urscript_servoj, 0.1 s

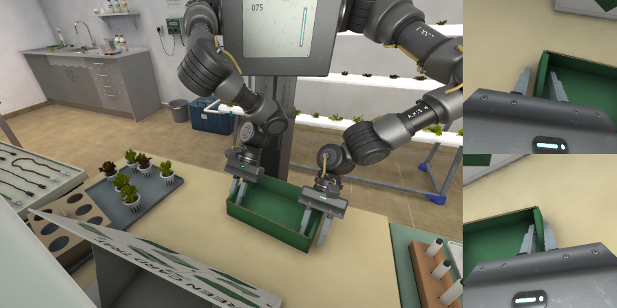R joints 79 -14 -135 101 -83 -41 61, 451 -84 40, 56 -22 -80, -37 -93 0, 16. L joints 71 29 -118 103 -21 -48 -62, 537 136 31, 56 -21 -80, -37 -93 -1, 36. Torso joints 826. Base. Camera 926 27 533, -81 -20 -55, -21 98 -4
servoj([1.3749, -0.2390, -2.3551, 1.7601, -1.4560, -0.7192, 1.0673]) # right
rq_move(219) # right
servoj([1.2424, 0.5062, -2.0637, 1.7934, -0.3712, -0.8343, -1.0859]) # left
rq_move(172) # left
set_torso([0.826])
set_base([0.000, 0.000, 0.0000])

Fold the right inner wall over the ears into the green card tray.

servoj([1.3622, -0.2474, -2.3691, 1.7544, -1.4716, -0.7269, 1.0897]) # right
rq_move(237) # right
servoj([1.2766, 0.5235, -2.0388, 1.8454, -0.4509, -0.8355, -1.0329]) # left
rq_move(163) # left
